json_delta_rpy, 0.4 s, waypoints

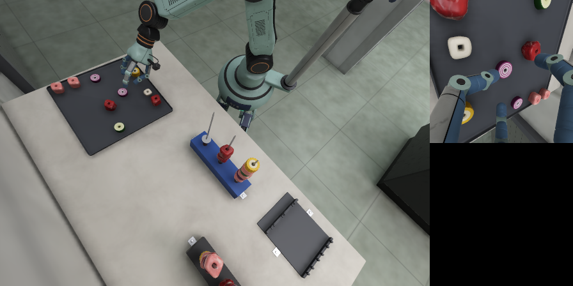R 312 -444 72, 54 -20 -82, 40 -79 46, 70, tips 0 -12 147, 50 29 147, -52 30 147. Base. Camera 773 -45 743, -44 0 -90, -32 93 16

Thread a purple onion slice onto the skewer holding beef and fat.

{"arm": {"position": {"x": 25.9, "y": -10.5, "z": -9.4}, "rotation": {"roll": 0.0, "pitch": 0.0, "yaw": -0.1}, "grip": 0.50, "thumb": {"thumb_x": 0.0, "thumb_y": 0.3, "thumb_z": 0.2}, "index": {"index_x": 0.2, "index_y": 0.2, "index_z": 0.0}, "middle": {"middle_x": 0.2, "middle_y": -0.1, "middle_z": 0.0}}, "base": {"forward": 0.0, "left": 0.2, "turn_left": 0.0}}
